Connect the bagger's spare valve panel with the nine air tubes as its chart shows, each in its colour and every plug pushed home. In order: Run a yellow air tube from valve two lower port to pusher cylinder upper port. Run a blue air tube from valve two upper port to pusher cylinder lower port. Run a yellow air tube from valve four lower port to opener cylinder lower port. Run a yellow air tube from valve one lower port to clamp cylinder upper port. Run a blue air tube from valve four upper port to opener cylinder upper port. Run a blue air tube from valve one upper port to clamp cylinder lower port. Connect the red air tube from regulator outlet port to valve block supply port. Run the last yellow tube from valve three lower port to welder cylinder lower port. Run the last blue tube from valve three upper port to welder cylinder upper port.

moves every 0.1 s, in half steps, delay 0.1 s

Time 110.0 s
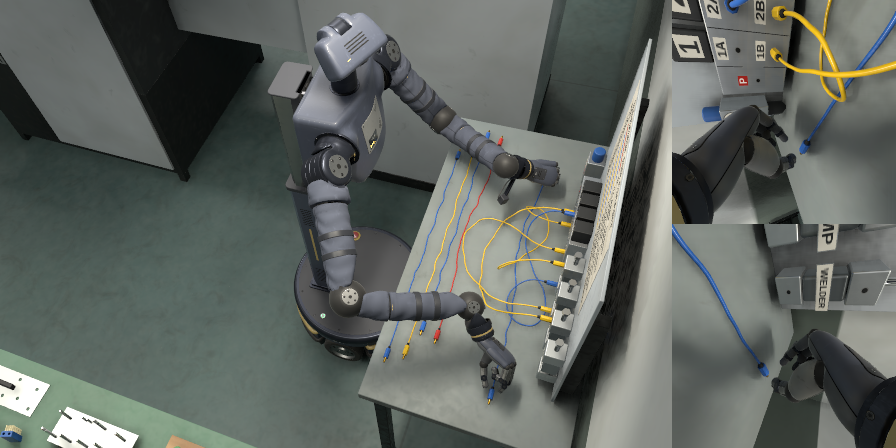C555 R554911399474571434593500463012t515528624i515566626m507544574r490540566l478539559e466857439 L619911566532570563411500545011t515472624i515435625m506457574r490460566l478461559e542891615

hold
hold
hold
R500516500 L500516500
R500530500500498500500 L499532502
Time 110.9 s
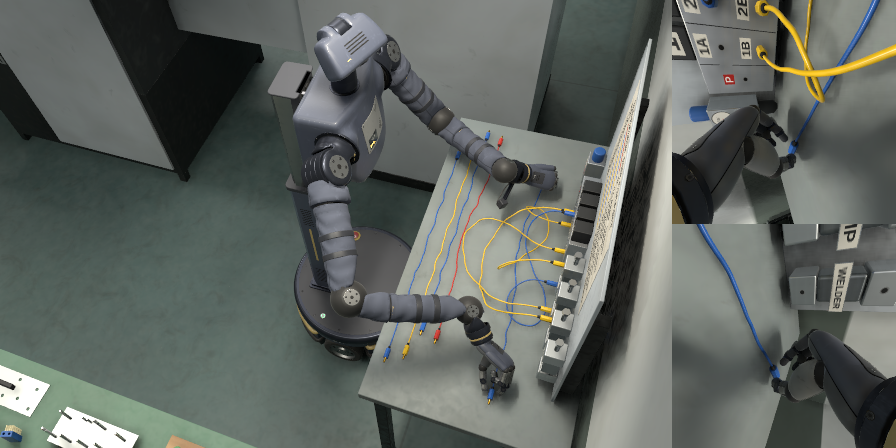C555 R554918399475571434593500464012t515528624i515566626m507544574r490540566l478539559e467860440 L618918567532570564410500544011t515472624i515435625m506457574r490460566l478461559e540892615

R499508502500498500500
R499502502 L499502502
hold
Ri500499500 L500502500
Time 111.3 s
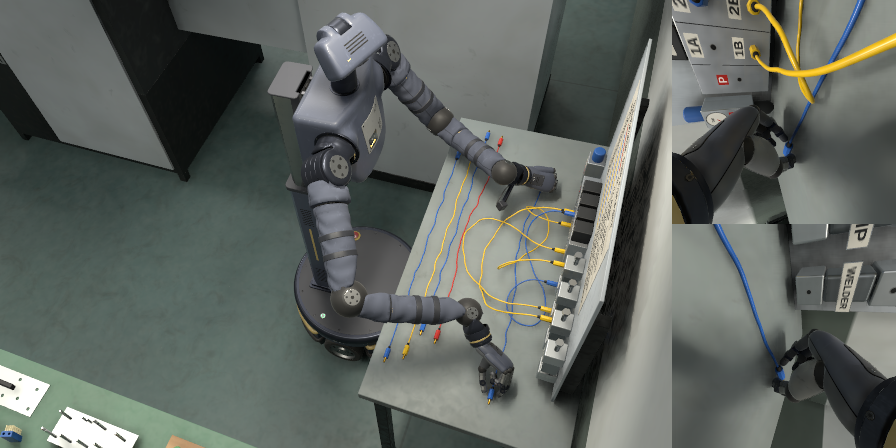C555 R554919399475571434594500465011t515528624i515566626m507544574r490540566l478539559e467860440 L618919567532570564410500545011t515472624i515434625m506457574r490460566l478461559e540893615

Rt500504500i500495500 Lt500496500i500504500
Ri500494500 Lt501495500
Rt500504500i501494500 Li501505500
Rt500504500i501493499 Lt501496500i501506500
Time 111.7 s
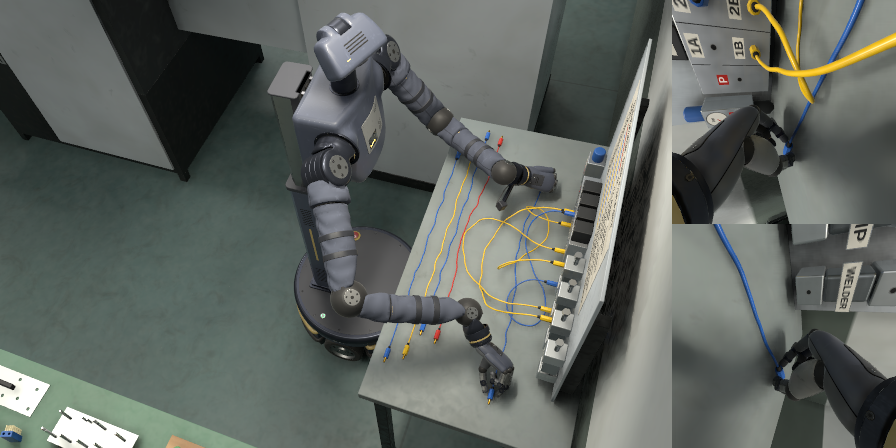C555 R554919399475571434594500465006t515532624i515562626m507544574r490540566l478539559e467860440 L618919567532570564410500545006t515468624i515437626m506457574r490460566l478461559e540893615

Rt500504500i501493499 Lt500496500i501506500
Rt500504500i501493500 Li501507499
Rt501502499i501496499 Lt500501500i501508499
Rt501508497i502491496m500500498r500501498l501500499 Lt500496499i501508498
